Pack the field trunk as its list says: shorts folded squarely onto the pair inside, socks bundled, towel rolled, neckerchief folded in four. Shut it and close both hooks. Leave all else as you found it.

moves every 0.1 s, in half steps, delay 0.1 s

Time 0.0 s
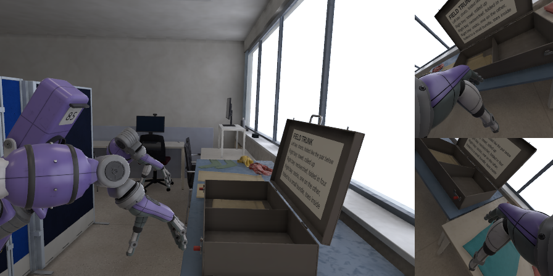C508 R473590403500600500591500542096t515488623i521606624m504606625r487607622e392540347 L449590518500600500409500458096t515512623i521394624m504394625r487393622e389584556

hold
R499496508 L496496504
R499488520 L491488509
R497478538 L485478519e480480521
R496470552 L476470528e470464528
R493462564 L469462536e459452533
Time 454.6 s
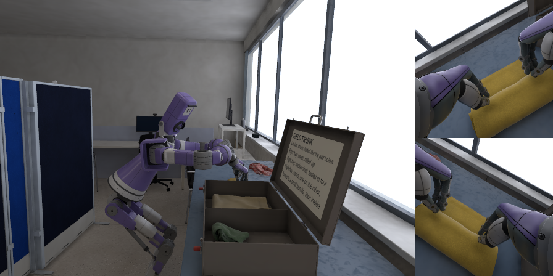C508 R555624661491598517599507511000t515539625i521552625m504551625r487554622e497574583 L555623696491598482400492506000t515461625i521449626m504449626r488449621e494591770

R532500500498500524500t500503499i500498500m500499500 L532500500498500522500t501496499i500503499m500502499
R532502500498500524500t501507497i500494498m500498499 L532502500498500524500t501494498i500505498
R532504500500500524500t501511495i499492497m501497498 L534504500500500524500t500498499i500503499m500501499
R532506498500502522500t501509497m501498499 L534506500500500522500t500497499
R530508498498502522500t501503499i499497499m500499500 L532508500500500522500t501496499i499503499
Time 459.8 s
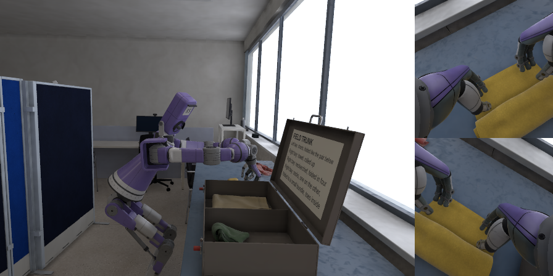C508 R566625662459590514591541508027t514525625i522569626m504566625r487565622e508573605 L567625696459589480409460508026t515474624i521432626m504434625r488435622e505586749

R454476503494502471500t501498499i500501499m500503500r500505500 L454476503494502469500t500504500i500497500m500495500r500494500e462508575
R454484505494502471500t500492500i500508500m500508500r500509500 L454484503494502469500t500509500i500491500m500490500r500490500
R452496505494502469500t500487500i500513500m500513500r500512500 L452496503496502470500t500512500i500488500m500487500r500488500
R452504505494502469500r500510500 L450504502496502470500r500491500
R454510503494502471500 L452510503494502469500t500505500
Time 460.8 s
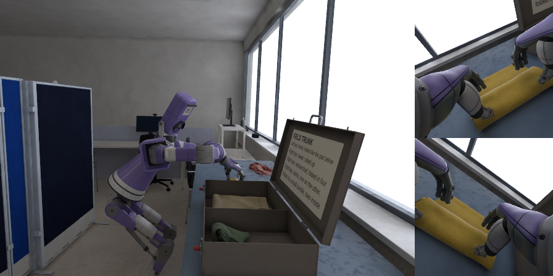C508 R546623663510599504599490502052t515513625i521580625m504580625r487581622e499568587 L546624697510596473401513511052t515487624i521420626m504419625r487419622e484595780

R492520499499500490500 L492518499499500488500
R494530500499500488500 L496528500501500486500
R496532502501500486500 L498532500501500486500
R498532500501500484500 L496532500499500486500
R498532498501500484500 L496532500499500484500
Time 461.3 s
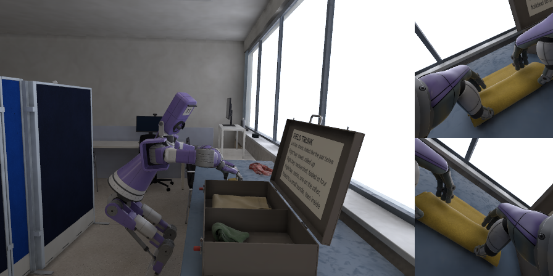C508 R545630663521598504598479502052t515513625i521580625m504580625r487581622e500573587 L545629697521594473404525510052t515487624i521420626m504419625r487419622e480600782

R496526500501500486500 L498528500501500486500e486516505
R498514500
L500504500
hold
Rt500503500r500496500 Lt500498500i500501500r500503500
Rt501507499i500497500m500498500r500494500 Lt500494500i500503500m500502500r500506500
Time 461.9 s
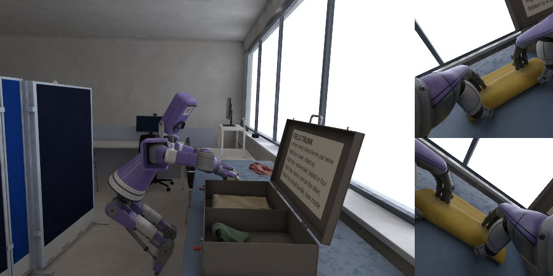C508 R545634663529596504596471502052t515513625i521580625m504580625r487581622e500578587 L544634697528592473406532511052t515487624i521420626m504419625r487419622e477603783

R500502500t501512499i500495500m500497500 Lt501489499i500505499m500503499
Rt501512498i500493499m500496499 Lt501487498i500507499m500504499r500504500
Rt500510498i500494499m500496499r500497500 Lt501489498i500507499m500504499r500504500
Rt500507499i500494500m500496500r500496500 Lt500492499i500506500m500504500r500504500
R502500500t500505500i500496500m500496500r500496500 Lm500504500r500504500
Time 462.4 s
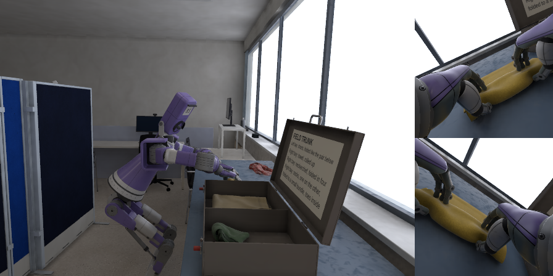C508 R545634663529596504596471502034t516527623i521574625m504577625r487575622e500578587 L544634697528592473406532511034t516474623i521427625m504423624r487425622e477603783

Rt500504500i500496500m500496500r500496500 Lt500496500i500504500m500504500r500504500
Rt500504499i500495499m500495499r500496500 L500502500t500496500i500504500m500505500r500505500
R500502500t500504499i500495499r500496500 Lt500496499i500504499r500505500
Rm500496500r500497500 L502502500t500496499i500504499m500505500r500505500
Rt500503500i500497500r500497500 Lt500496499i500504499r500504500
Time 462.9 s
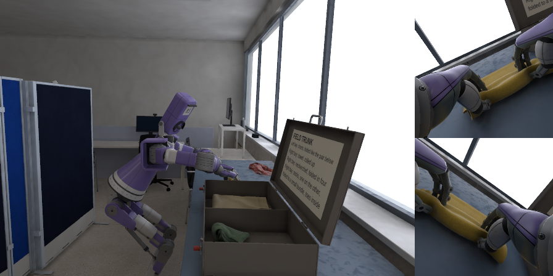C508 R545634663529596504596471502021t516533622i521568624m504571624r487569622e500578587 L544634697528592473406532511021t516467623i521433625m504429625r487431622e477603783

Rm500497500 L500502500
Rt500503500i500497500r500498500 Lm500503500r500503499
Rt500504499i500496499m500497499r500497500 Lt499497500i500503500r500503499
Lr500503499
Ri500496499m500497500 Lt499496499m500503499r500503500
Rr500498499 Lt499496499i500504499m500504499r500504500
Lt499495499
Rt500503500
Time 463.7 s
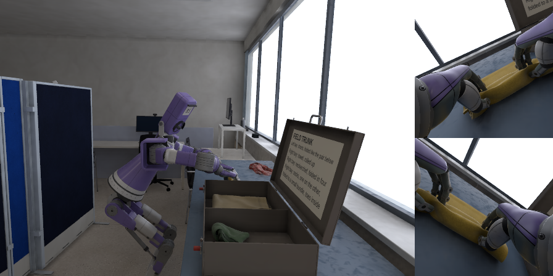C508 R545634663529596504596471502013t516537622i521565624m504566625r487563621e500578587 L545634697528592473406532511014t517464622i521437624m504434625r487436622e477603783

Ri499496500m500498500r500499500 Lr500503499
Lm500503500
Rt500504499m500497499r500498500 Li499504499r500504499
Rt500505499i500495499r500497500 Lm500503499
Lt499495499m500503499
Rm500498500 Li500505499
Rt500505499i500495499m500497500
R504498500500500504500 L504498500500500502500t500494498m500503499r500503500
R506494500500500506500t500506498i500494498r500498500 L506494500500500506500
